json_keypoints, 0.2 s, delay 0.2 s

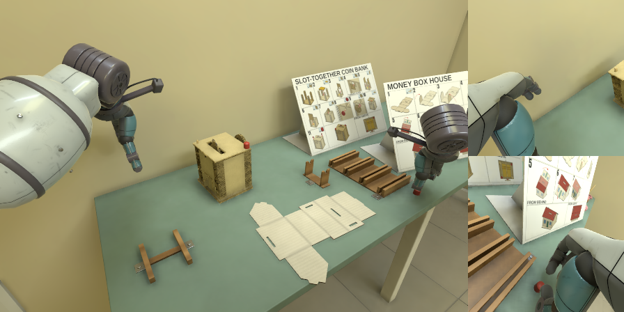R 578 -440 36, 0 0 -100, 34 -94 0, 10, tips 24 37 133, 26 80 136, 9 55 93. L 851 308 203, 0 0 -100, -100 -9 0, 119, tips 20 32 141, 30 -148 142, 6 -148 143. Base. Camera 209 265 517, 81 -30 -51, -37 -93 -6
{"right": {"points": [577.9, -440.5, 156.1, 573.1, -425.8, 36.1, 583.4, -454.3, 36.0], "thumb": [24.0, 36.7, 133.3], "index": [26.1, 80.1, 135.7], "middle": [8.7, 54.7, 92.6]}, "left": {"points": [851.2, 307.7, 322.7, 781.6, 301.6, 202.9, 920.0, 314.2, 202.5], "thumb": [20.5, 31.8, 141.0], "index": [30.0, -147.9, 141.8], "middle": [5.6, -148.3, 142.7]}, "base": [0.0, 0.0, 0.000]}

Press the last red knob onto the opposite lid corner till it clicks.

{"right": {"points": [578.4, -441.2, 131.7, 573.8, -426.4, 11.8, 583.9, -455.0, 11.7], "thumb": [23.9, 36.9, 133.0], "middle": [8.8, 54.7, 92.7]}, "left": {"points": [851.4, 307.6, 322.5, 781.8, 301.6, 202.7, 920.2, 314.1, 202.3], "thumb": [21.3, 32.0, 140.8], "index": [30.0, -147.3, 141.3], "middle": [5.6, -148.3, 142.6]}}
